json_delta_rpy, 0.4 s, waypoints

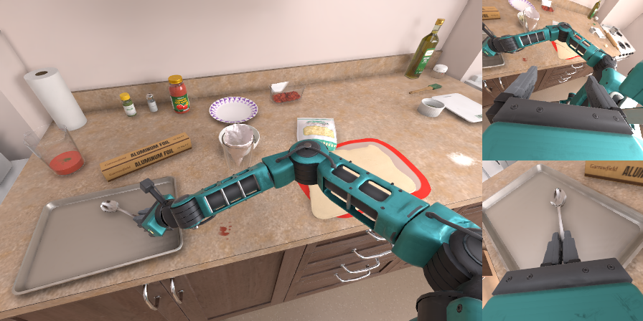R 676 -103 944, 80 16 -58, 19 -98 0, 10. L 271 52 1277, 6 -88 -46, -94 -20 26, 94. Camera 255 41 1499, 38 -60 -70, -85 -52 -1

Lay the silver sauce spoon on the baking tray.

{"right": {"position": {"x": 0.3, "y": -0.6, "z": -10.2}, "rotation": {"roll": 0.0, "pitch": 0.0, "yaw": -0.2}, "grip": 0.00}, "left": {"position": {"x": -0.1, "y": 0.0, "z": -0.2}}}
